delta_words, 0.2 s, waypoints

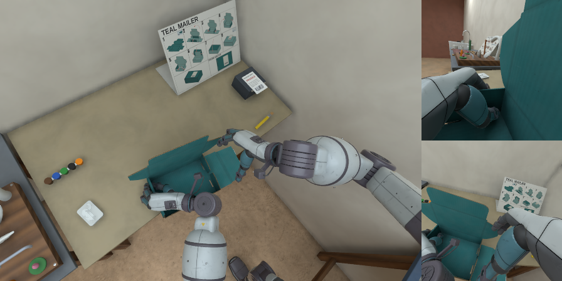R 183 703 256, -22 97 -15, -38 5 92, 111, tips 21 -8 154, 30 124 154, 6 124 154. L -83 922 201, -47 71 52, 86 21 47, 2, tips 25 -43 152, 31 -67 155, 7 -64 154. Base. Camera 950, 15 90 41, 99 -16 0

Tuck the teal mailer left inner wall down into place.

R down 1 tipaway 0 close 1t500500500i500501500m500501500 L left 1 down 3 away 3 ccw 5 close 2t499474490i498522490m500510495 B500500500
